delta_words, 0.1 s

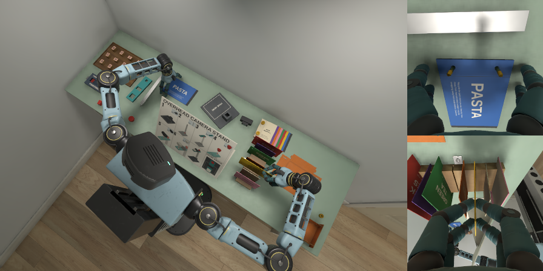R 279 1087 150, -49 82 28, -55 -4 -84, 0, tips 19 -6 130, 19 7 131, -19 7 131, -19 -6 131. L -222 1235 711, 0 100 -1, 54 1 84, 112, tips 19 76 125, 19 -76 125, -19 -77 125, -19 76 125. Base. Camera 2009, -2 95 30, 100 2 0

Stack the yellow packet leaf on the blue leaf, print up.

R right 2 up 75 away 3 tipaway 0t500508496i500487494m500487494r500513493 L right 5 up 33 near 5 tipaway 1 cw 1 tipright 1t500501499i500501500m500500500r500500499 B500500500
